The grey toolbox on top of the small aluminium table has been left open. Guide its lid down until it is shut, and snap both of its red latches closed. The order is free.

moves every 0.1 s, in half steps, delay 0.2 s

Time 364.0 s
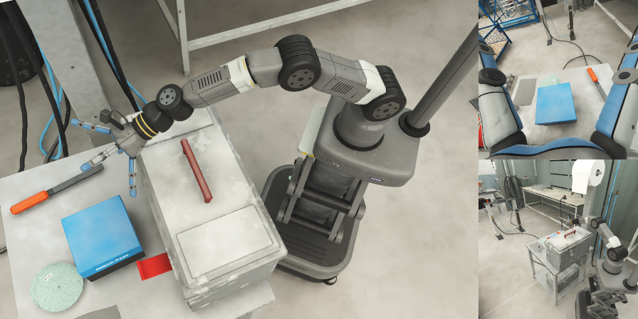C560 R429697355423545455506575566126t500397601i604500600m500604600r396500600e537648394

R514518417521476515500m500501499
R517522412521476515500
R517524412521476515500
R518526416521476515500
R518526424519478515500
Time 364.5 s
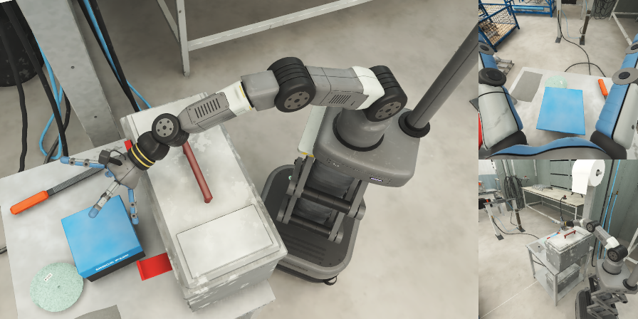C560 R431702334428545448483562577126t500397601i604500600m500604601r396500600e535657385

R519524434514482515500
R517520443510484514500
R515512456508488512500
R512502468504492507500
R511490478503496503500
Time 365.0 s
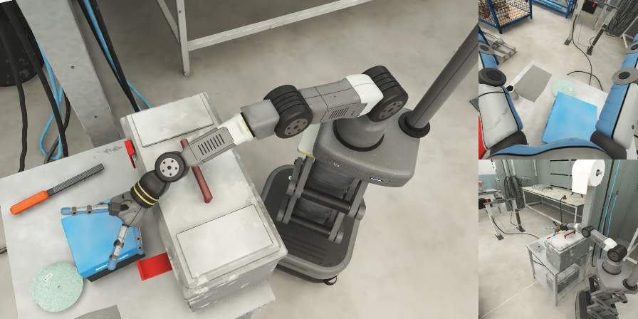C560 R436709314432545442461545580126t500396601i604500600m500604600r396500600e535668377

R511480489501496504500
R511470495499496504500
R510462499499496504500
R515460502499494504500r498500498
R522460504499494504500
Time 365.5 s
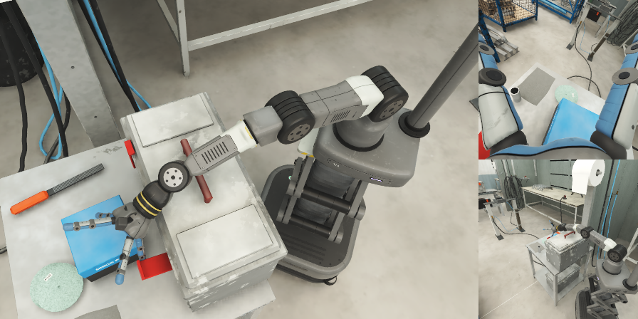C560 R438707308433543439454541579126t500396601i604500600m500604600r396500600e536667375

R525462508499494504500r498500497
R527468507499496504500r497500496
R523476508499496504500
R515484508499496502500r497500496
R499492504499496502500
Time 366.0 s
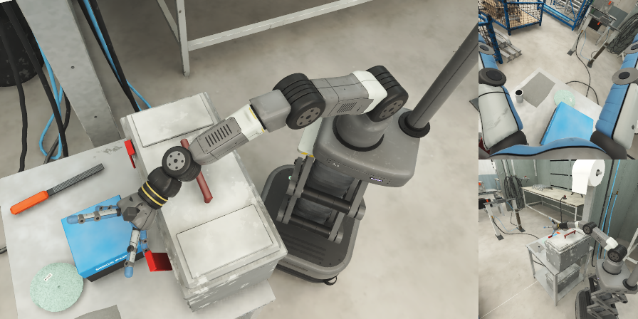C560 R443698309434539436448538577126t500396601i604500600m500604600r396500600e539655377

R482498497
R476504488500498500500r498500497
R479504479499496502500r499500498
R494502471r499500499
R509498466501498502500
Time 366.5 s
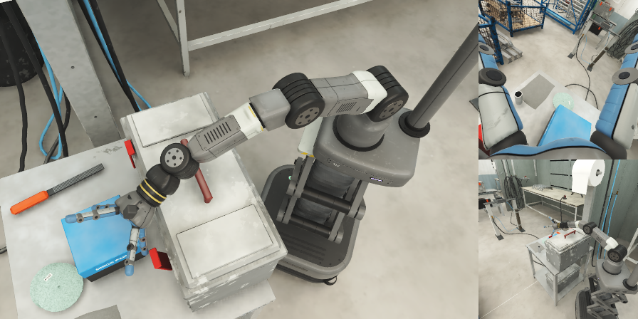C560 R441696308436538433445537575126t500396601i604500600m500604600r396500600e538658377

R520494469499498502500
R528492480499496504500
R529488494500494506500
R530486504500494506500
R529486508499494504500
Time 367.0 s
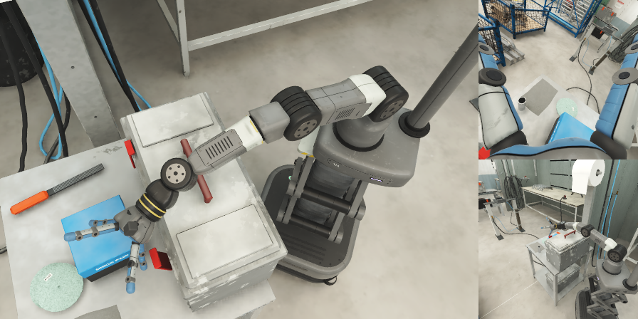C560 R444696300437536431441536573126t500396601i604500600m500604600r396500600e538662373

R527488507499494504500
R525490508499494504500
R523492508501494504500r498500497
R521494509501496504500
R519494509499496504500
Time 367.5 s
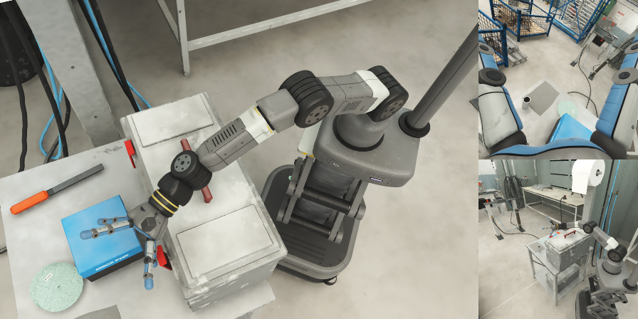C560 R451694301439532428436534569126t500396601i604500600m500604600r396500601e542652375

R516494506r498500497
R512496505501498502500r498500497
hold
hold
Rr495500494
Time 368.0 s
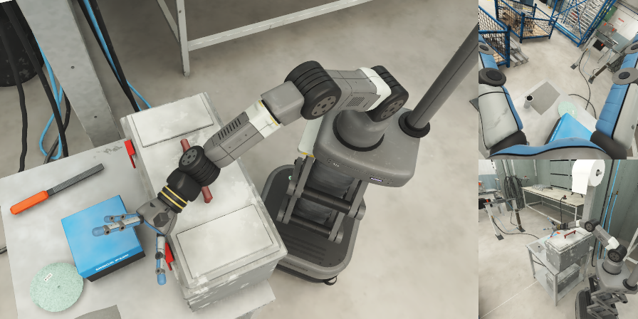C560 R455693302440531426433531567126t500396601i604500600m500604600r398500603e544647376

Rr494500493
Rr494500492
R501498502r493500491
R498498501r493500490
R491492498
R486486496
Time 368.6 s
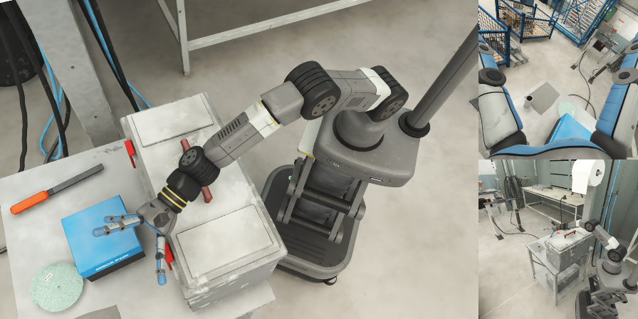C560 R455693302440531426432531567126t500396601i604500600m500604600r397500601e544647376

R484472496r498500496
R489456497r499500498
R494444502r499500499
R499436502r499500499
R499432504500498500500
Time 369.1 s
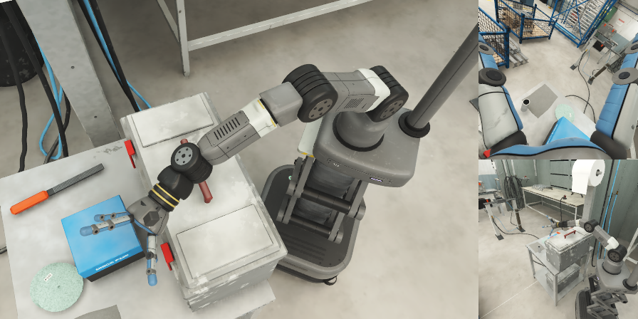C560 R451686301441531426433531567126t500396601i604500600m500604600r396500600e543649376

R499434504
R499436504
R501440502
R501450502
R501466504
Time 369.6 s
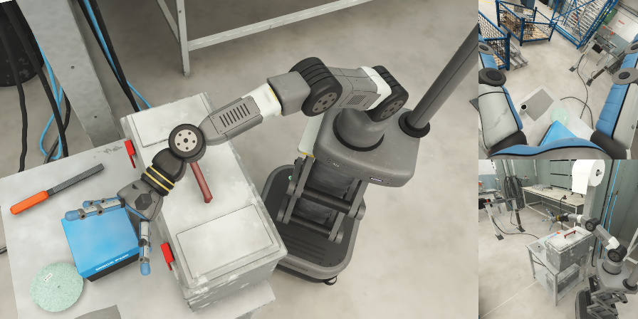C560 R451669301441531425432531567126t500396600i604500600m500604600r396500600e544646377

R501480504
R501490502499500502500
hold
R502498501500500500500
hold
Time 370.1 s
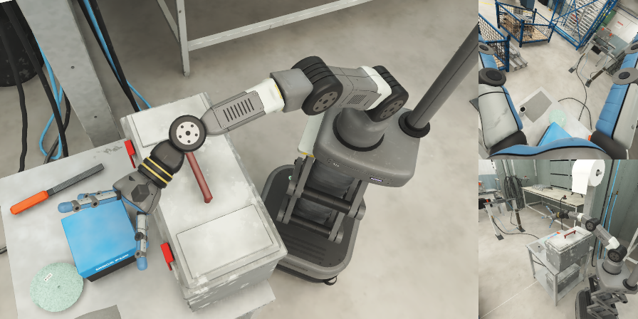C560 R450663301441530425432531566126t500396600i604500600m500604600r396500600e544645378

hold
hold
hold
hold
hold
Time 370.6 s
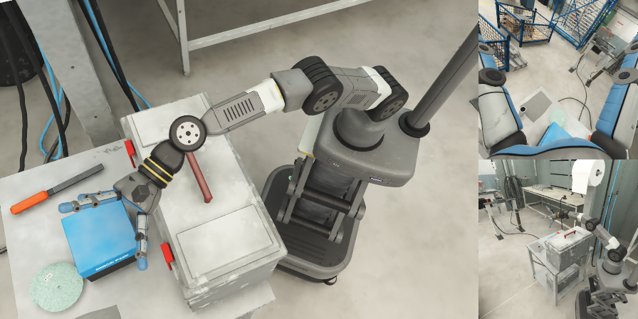C560 R451663301441530425432531566126t500396600i604500600m500604600r396500600e544645378

hold
hold
hold
hold
hold
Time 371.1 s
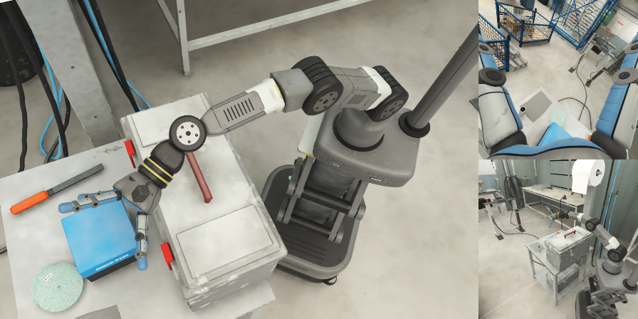C560 R451663301441530425432531566126t500396600i604500600m500604600r396500600e544645378

done
